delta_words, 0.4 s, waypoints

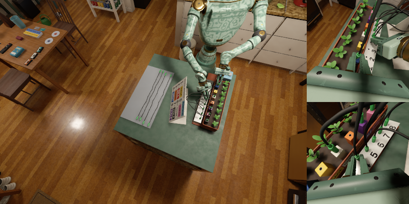R 360 1133 551, 29 70 -65, -92 1 -39, 12. L 461 1070 655, -16 71 -68, -97 0 23, 13. Base. Camera 2093, -8 90 42, 100 9 0

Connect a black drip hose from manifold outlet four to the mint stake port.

R right 0 close 12 L down 10 close 12 B500500500
